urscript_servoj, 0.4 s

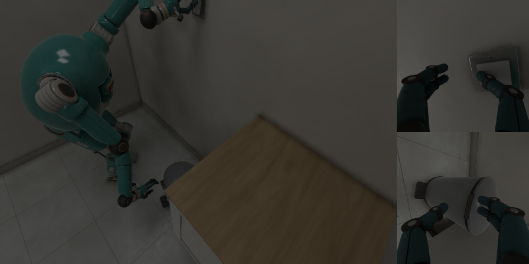R joints 64 9 133 52 165 87 27, 386 -310 381, 46 61 -65, 39 52 76, 55, tips 0 -36 145, 12 35 146, -12 35 146. L joints 162 65 -106 120 -157 111 -102, 577 209 1292, 81 50 31, 7 45 -89, 52, tips 0 34 145, 12 -35 147, -12 -35 147. Torso joints 354. Camera 604 -762 1531, 4 63 -78, 100 3 8
servoj([1.1107, 0.1514, 2.3233, 0.9139, 2.8800, 1.5117, 0.4628]) # right
rq_move(144) # right
set_thumb([0.000, -0.036, 0.145]) # right
set_index([0.012, 0.035, 0.146]) # right
set_middle([-0.012, 0.035, 0.146]) # right
servoj([2.8284, 1.1301, -1.8557, 2.0913, -2.7452, 1.9297, -1.7813]) # left
rq_move(149) # left
set_thumb([0.000, 0.034, 0.145]) # left
set_index([0.012, -0.035, 0.147]) # left
set_middle([-0.012, -0.035, 0.147]) # left
set_torso([0.354])

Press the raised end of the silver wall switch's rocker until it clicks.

servoj([1.1124, 0.1498, 2.3229, 0.9159, 2.8794, 1.5103, 0.4636]) # right
set_thumb([0.000, -0.036, 0.146]) # right
servoj([2.8236, 1.1375, -1.8576, 2.0871, -2.7495, 1.9188, -1.7819]) # left
rq_move(140) # left
set_thumb([0.000, 0.039, 0.146]) # left
set_index([0.012, -0.036, 0.146]) # left
set_middle([-0.012, -0.036, 0.146]) # left
